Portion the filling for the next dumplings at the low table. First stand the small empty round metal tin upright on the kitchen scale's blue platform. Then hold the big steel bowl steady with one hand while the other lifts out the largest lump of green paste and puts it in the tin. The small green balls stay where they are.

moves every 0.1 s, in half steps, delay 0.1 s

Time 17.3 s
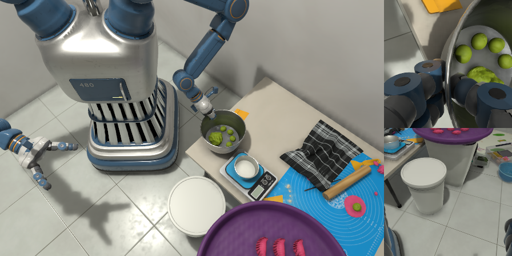C561 R392693326585537462458504409115t500428616i515570617m485570617e304629394 L519736399554582480536456418000t500510615i516493619m485489621e532640451

Lt500494496i500505497m500507496
Lt500501500i500499499m500499500
Lt500501500i500496499m500496498
Lt500501499i500497497m500497497
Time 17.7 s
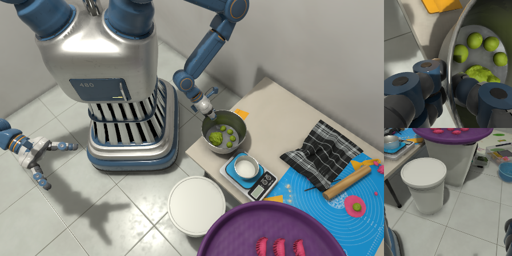C561 R391693326585537462458504409115t500428616i515570617m485570617e304629394 L519736399553582480536456418001t500513616i516491618m485488621e532640451

L499500502t500501499i500495499m500495498
Lt500505499i500494499m500493499
Lt500510499i499491500m500492499
Lt500509500m500495499
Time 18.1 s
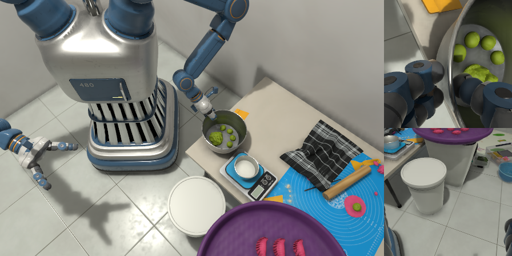C561 R392693326585537462458504409115t500428616i515570617m485570617e304629394 L519736399554582480536456418010t500517615i516486616m485483618e532640451

Lt500506501i499494501
L500498500t500502501
L498486503i500498501
L496472507
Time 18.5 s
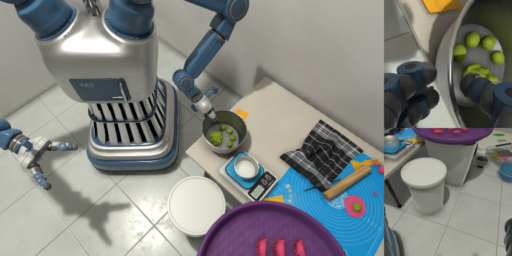C561 R392693326585537462458504409115t500428616i515570617m485570617e304629394 L519734399554582480536456418020t500522616i515480617m485480617e532640451

L496462509
L495456511
L493456510
L494462508
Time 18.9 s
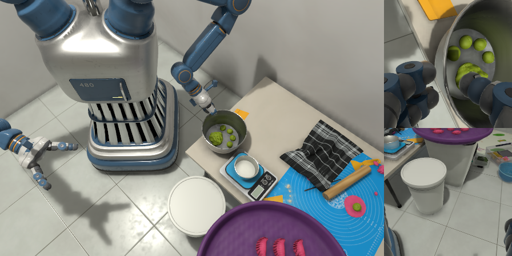C561 R391693326585537462458504409115t500428616i515570617m485570617e304629394 L518725401553582480536456418020t500522616i515480617m485480617e534634454

L498478506
hold
hold
hold
R514502507495494504500t500504500i500495500m500495500 L506494495503500507500t500505500i500494500m500494500
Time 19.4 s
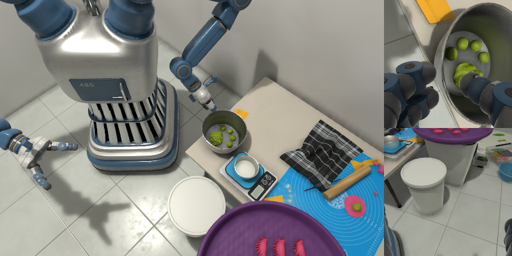C561 R392693326585537462458504409115t500428616i515570617m485570617e304629394 L517723402554582480536456418020t500522616i515480617m485480617e535632455

R529504515490488508500t500511500i500489500m500489500 L512488486505502513500t500511500i500488500m500488500
R539506517487486508500t500511500i500489500m500489500 L516482480506504519500t500516500i500484500m500484500
R547508520483482510500t500510499i500490499m500490499 L519478476507504522500t500518500i500481500m500481500
R555510525481480514500t500510499i500490499m500490499 L521476473509506526500t500515500i500484500m500484500
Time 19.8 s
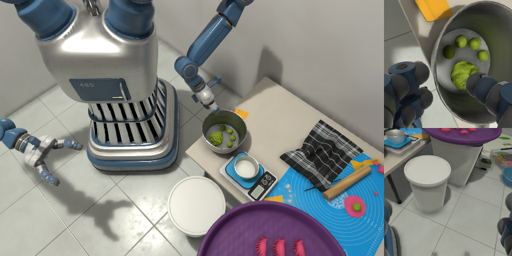C561 R398694329586538467466494406099t500438617i515560618m485560618e306630391 L520720399544588482540463416042t500533616i515469618m485469617e540622451

R560510529481478514500t500511500i500489500m500489500 L522474471510506531500
R563510528478476514500t500511500i500488500m500488500 L524474468510506531500
R563510528478474514500t500512500i500488500m500488500 L524476468510506531500
R563510528480476515500t500511500i500488500m500488500 L526484469512506532500i500499500
